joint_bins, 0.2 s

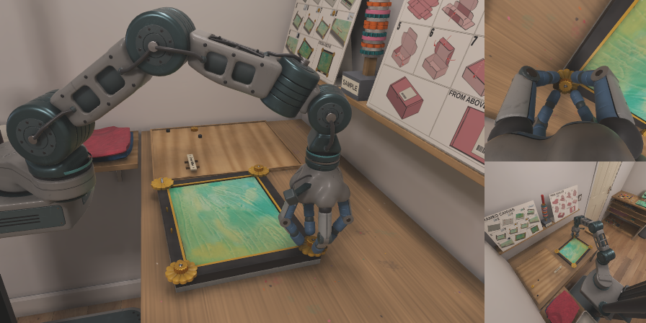R joints 51 -33 47 71 0 62 -100, 623 -284 60, 0 0 -100, 15 99 0, 35, tips 0 -27 157, 27 0 157, 0 27 157, -27 0 157. Torso joints 561. Base. Camera 341 -844 520, 21 87 -44, 97 -23 1

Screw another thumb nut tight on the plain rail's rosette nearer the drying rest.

133 121 130 124 128 130 41 56 128 128 128 128 128 128 128 128 128 128 128 128 128 128 128 128
